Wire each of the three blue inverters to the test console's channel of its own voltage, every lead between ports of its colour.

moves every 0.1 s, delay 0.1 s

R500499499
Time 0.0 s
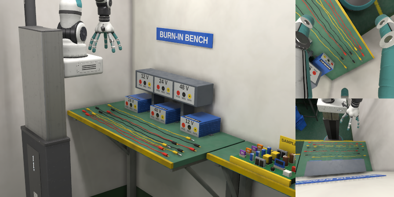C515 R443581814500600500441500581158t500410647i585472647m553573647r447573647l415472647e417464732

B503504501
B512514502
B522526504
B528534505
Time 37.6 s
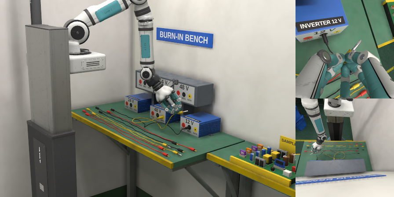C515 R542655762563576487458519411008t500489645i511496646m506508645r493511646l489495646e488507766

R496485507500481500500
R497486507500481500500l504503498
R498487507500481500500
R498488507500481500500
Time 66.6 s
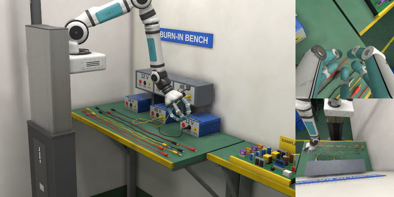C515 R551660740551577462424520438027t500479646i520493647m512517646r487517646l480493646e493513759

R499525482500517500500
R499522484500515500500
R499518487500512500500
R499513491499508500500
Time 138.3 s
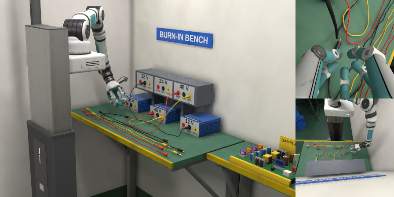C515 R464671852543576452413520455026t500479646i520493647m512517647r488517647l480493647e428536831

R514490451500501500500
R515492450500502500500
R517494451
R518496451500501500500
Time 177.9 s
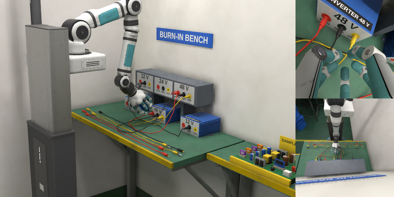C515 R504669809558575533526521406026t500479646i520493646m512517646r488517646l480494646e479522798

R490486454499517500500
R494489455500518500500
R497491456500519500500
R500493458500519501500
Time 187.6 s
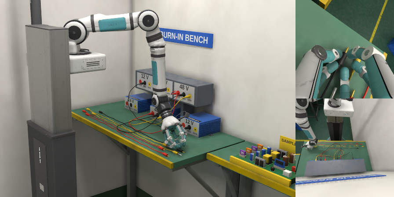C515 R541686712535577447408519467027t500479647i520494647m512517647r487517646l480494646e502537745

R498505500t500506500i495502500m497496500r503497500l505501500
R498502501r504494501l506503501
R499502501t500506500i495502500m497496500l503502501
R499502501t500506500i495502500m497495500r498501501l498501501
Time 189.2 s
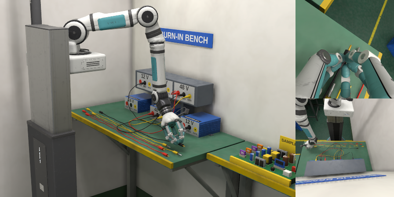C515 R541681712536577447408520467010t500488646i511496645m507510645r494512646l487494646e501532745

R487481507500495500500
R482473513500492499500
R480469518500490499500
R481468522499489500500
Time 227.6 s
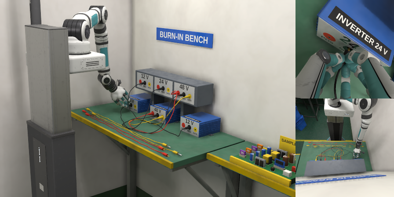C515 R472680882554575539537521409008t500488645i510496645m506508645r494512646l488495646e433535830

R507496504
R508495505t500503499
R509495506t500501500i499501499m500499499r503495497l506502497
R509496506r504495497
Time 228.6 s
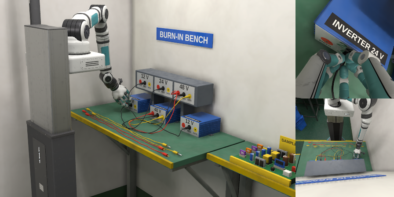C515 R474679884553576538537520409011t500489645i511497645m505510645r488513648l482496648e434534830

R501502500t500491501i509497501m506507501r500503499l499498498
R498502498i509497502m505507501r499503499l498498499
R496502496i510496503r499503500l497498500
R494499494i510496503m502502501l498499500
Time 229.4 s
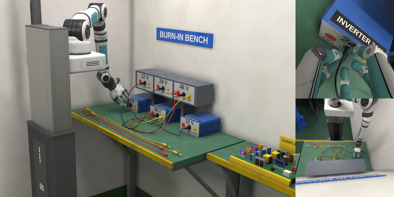C515 R470676881553575540539521410026t500479646i523492647m512517647r488517646l480493646e431530829

R477482492500484501500
R477488494500482500500
R478493495500482500500
R479495494500482500500
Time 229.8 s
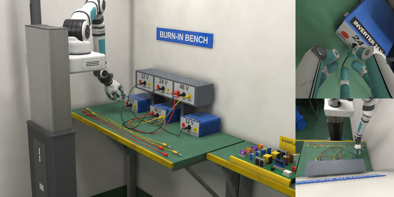C515 R460668879542575551559521422026t500479646i521493647m513517647r488517646l480493646e430521827

R480496495500482500500
R480498495500482501500
R481499495500481501500
R481500495499481500500
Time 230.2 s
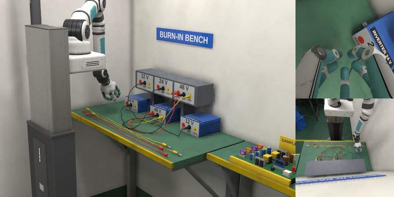C515 R450667877526575561578521441026t500479646i520493647m513517647r488517646l480493646e431519826

R481501496499482500500
R480502496500482501500
R480502496500482501500
R481502496500482500500
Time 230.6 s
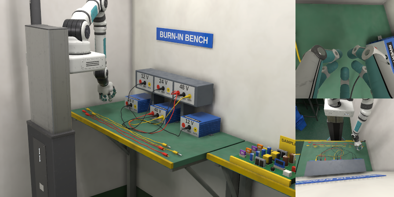C515 R441668876508576565591520465026t500479646i520493647m513517647r488517646l480493646e434519825

R481503496500481500500
R481504496500481500500
R481504496500482500500
R481504496500482501500
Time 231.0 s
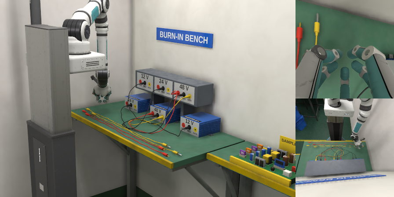C515 R432670875490576564598520492026t500479646i520493647m513517647r488517646l480493646e436521825

R481505497500482501500
R482505497500482500500
R483505496500483500500
R484504496500485500500
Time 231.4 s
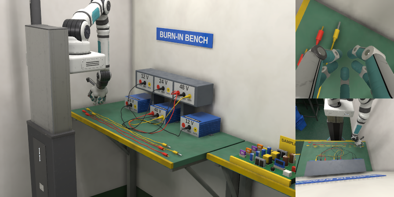C515 R423672874473576559596520519026t500479646i520493647m513517647r488517646l480493646e437523826

R488504496499488500500
R492502498500491500500
R496500499
R498499498500499500500
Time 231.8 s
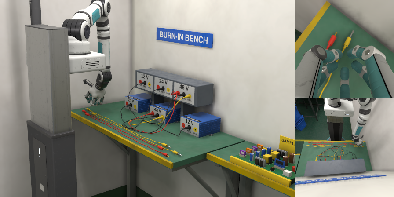C515 R417674873463577552591520536026t500479646i520493647m513517647r488517646l480493646e437525826

hold
R500499499
R500499500
R497500505
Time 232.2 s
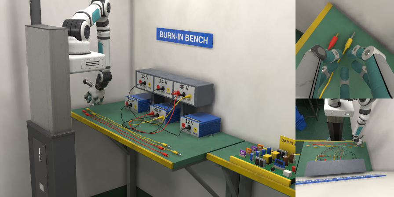C515 R417674873462577552591520537026t500479646i520493647m513517647r488517646l480493646e437525827

R494502510
R491505515
R489508518
R490513518
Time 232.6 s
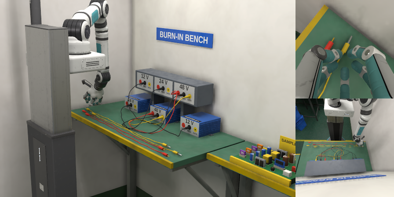C515 R414676878462577552591520537026t500479646i520493647m513517647r488517646l480493646e434527828

R491518517
R493520511
R496518506
R499513502
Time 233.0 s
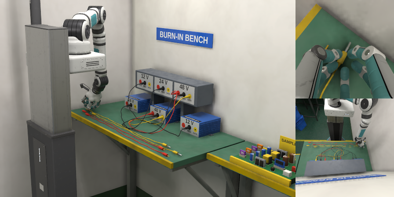C515 R410685885462577552591520537026t500479646i520493647m513517647r488517646l480493646e430536831

R500509499t500501500i498501500m499498500r501499500l501501500
R500504498t500505500i495502500m497496500r503496500l504502500
R500502497t500508501i495502500m497496500r504493501l507503501
R501502498t500505501i494502500m496495500r502496501l503502501
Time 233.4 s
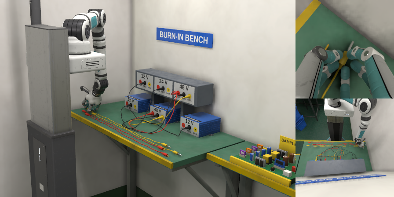C515 R410688885462577552591520537021t500482647i518494647m511515647r490515646l483494646e430540831

R501502498t500505500i494502500m496495500r498500500l499500501
Rt500502499i498500499m499498499r500497499l501502499
R500501498t500505497i495501496m497496496r502494497l505504497
R500497498t500505496i494502495m496495495r503492496l507505496
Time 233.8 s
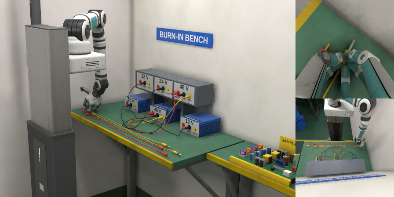C515 R410689885462577552591520537011t500487647i513496647m508511647r493512646l487493646e430541831

R500493498t500502498i498501498m498498498r501495498l503504498
R500488499t500502499i497501499m498498499r502494498l504504498
R500485498
R500483499t500503499i496501498m497497498r502493497l505504497
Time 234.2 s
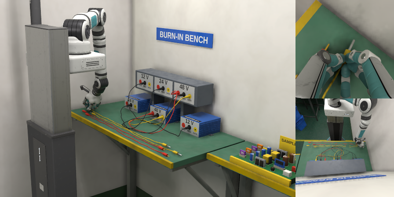C515 R410686885462577552591520537008t500489645i511497645m507510645r494512646l488493646e430539831

R500484499r503493496l505505497
R500489499l505505497
Ri496501498m497496497
R500498499
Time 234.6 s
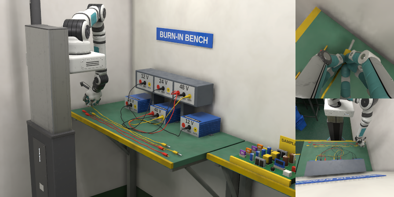C515 R410681885462577552591520537007t500490645i511497645m507509645r495511646l489493645e430533830

Rt500501500i498500499m498498499r501495498l503504498
R501499500
R504504502
R506508503500501500500t500503499i496501498m497497498r502494497l505504497
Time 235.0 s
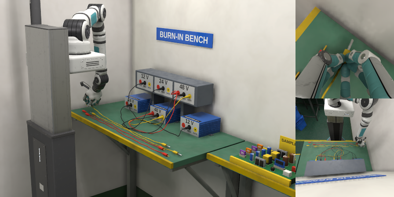C515 R411681885462577552591520537008t500489646i511496645m507509645r494511646l488494646e431533830

R505508502t500504498i495502497m497496497r503493496l507504496
Rm497496497
hold
R500499499
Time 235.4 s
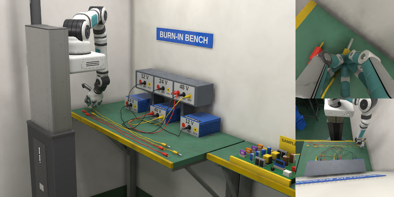C515 R413684886462577552591520536006t500491645i511497645m507509645r494510646l488494646e432536831

R500502498t500501499i498500499m499499499r501496498l504503498
R499506498
R499508499
R499508499
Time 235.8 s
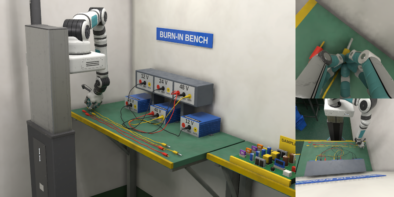C515 R413686886462577552591520536007t500490645i511496645m507509645r494510646l488495646e432538831

R500504499t500499500i499500500m499500500r500498499l502502498
Rt500495501i504499501m502504501r497502500l498501500
R500499498t500491501i507497501m504507501r494506500l493499500
Rt500491501i508497501m505507501r494506501
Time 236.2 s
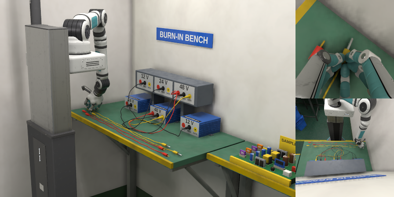C515 R413688886462577552591520536011t500487646i513496646m508511646r493511646l487495646e432540831

Rl494499501
Ri503499501
hold
hold
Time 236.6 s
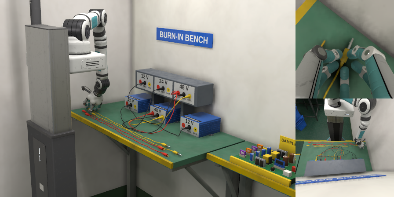C515 R413688886463577552591520536026t500479647i520493647m513517646r488516647l481494647e432540831

hold
R500497499l499499500
R500496499
R500495499
hold
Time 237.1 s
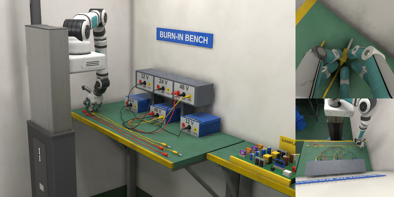C515 R413687886463577552591520536026t500479647i520493647m513517646r488516647l480493647e432540831

R500497499
hold
hold
R499494498
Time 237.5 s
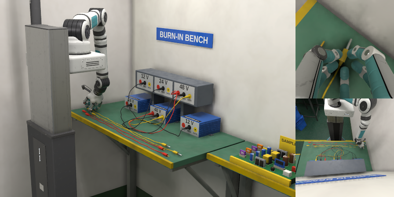C515 R413686886463577552591520536026t500479647i520493647m513517646r488516647l480493647e432539831

R500490497
R503487492
R507486486
R510483480
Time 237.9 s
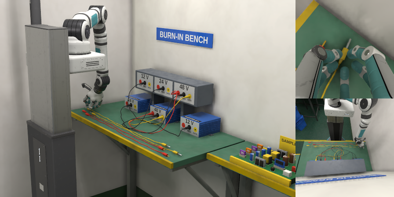C515 R413682884463577552591520536026t500479647i520493647m513517646r488516647l480493647e432535830

R512481476
R510484479
R507488484
R503493491
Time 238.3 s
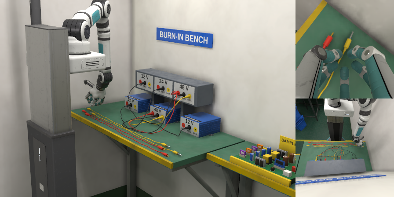C515 R418675875463577552591520536026t500479647i520493647m513517646r488516647l480493647e437527827

hold
hold
R497500505500499500500
R494502511500498500500
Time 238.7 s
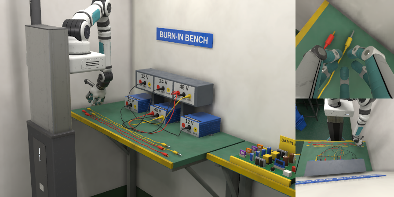C515 R418674874462577552591520537026t500479647i520493647m513517646r488516647l480493647e438526826

R491505516500497500500
R489508519500497500500
R489513519500498500500
R490518517500498500500
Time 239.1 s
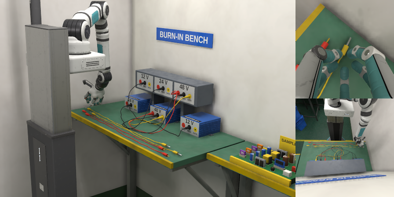C515 R414678882460577550589520540026t500479647i520493647m513517646r488516647l480493647e435529828

R493519512501498500500
R496518506
R498514502
R499509500500500500500t500502500i498501500m499499500r502498500l502501500
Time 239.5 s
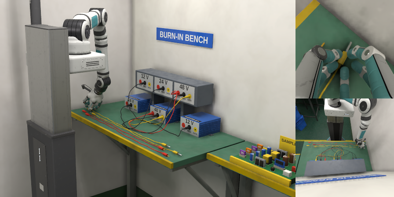C515 R412687887459577550588520542026t500479647i520493647m513517646r488516647l480493647e432539831

R500505498t500505500i495502500m497496500r504496500l505502500
R501502497t500505500i495502500m495493500r503496500l507503500
R501502498t500505500i495502500m497496500r502496500l503502501
R501502498t500505500i494502500m497496500r499499500l498501500
